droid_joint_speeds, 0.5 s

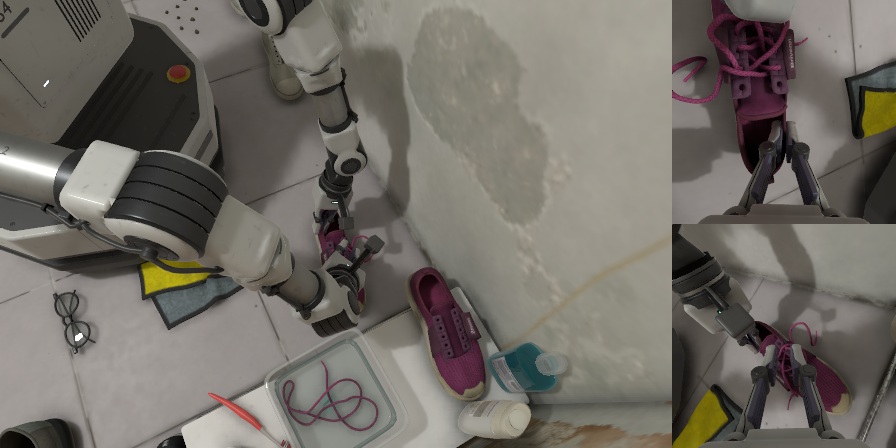R joints 96 -3 65 63 -54 63, 620 -60 145, -6 72 -69, 93 -21 -30, 17. L joints 96 -20 75 53 -30 -88, 539 6 65, -10 -35 -93, -85 -46 26, 3. Torso joints 30. Camera 648 -360 947, -8 40 -91, 95 32 5

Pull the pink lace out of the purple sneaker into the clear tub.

[0.07, -0.04, 0.21, 0.28, 0.25, 0.42, 0.82, 0.00, 0.00, 0.00, 0.00, 0.00, 0.00, 1.00, 0.000]
